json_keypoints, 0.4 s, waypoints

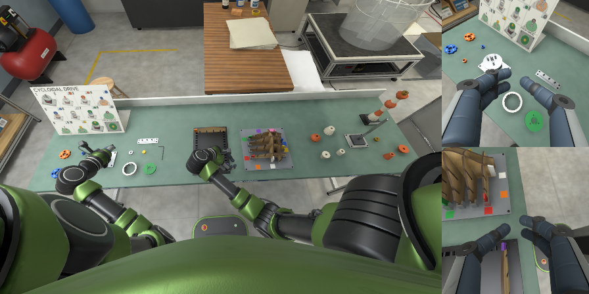R 406 -78 152, -7 -66 -74, -100 5 5, 14, tips 0 -16 145, 12 14 146, -12 15 147. L 459 507 255, 63 44 -64, 57 -82 0, 13, tips 0 15 145, 12 -14 146, -12 -14 146. Base. Camera 97 -2 921, 46 -3 -89, -6 -100 0
{"right": {"points": [414.5, 1.3, 241.7, 422.8, -79.1, 151.4, 389.0, -77.4, 153.1], "thumb": [0.0, -16.1, 145.1], "index": [11.5, 14.4, 146.4], "middle": [-11.5, 15.4, 147.0]}, "left": {"points": [383.4, 454.3, 332.4, 468.2, 493.3, 255.1, 449.5, 520.2, 255.1], "thumb": [0.0, 15.5, 145.1], "index": [11.5, -14.4, 146.4], "middle": [-11.5, -14.4, 146.4]}, "base": [0.0, 0.0, 0.000]}

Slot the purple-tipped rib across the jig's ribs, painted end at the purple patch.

{"right": {"points": [413.9, 1.8, 241.8, 422.0, -78.6, 151.6, 388.7, -77.0, 153.3], "middle": [-11.5, 14.6, 146.6]}, "left": {"points": [383.4, 454.5, 332.8, 468.0, 493.0, 255.3, 449.3, 520.0, 255.1], "thumb": [0.0, 15.7, 145.2], "index": [11.5, -14.0, 146.2], "middle": [-11.5, -14.0, 146.2]}, "base": [21.9, 98.7, -0.001]}
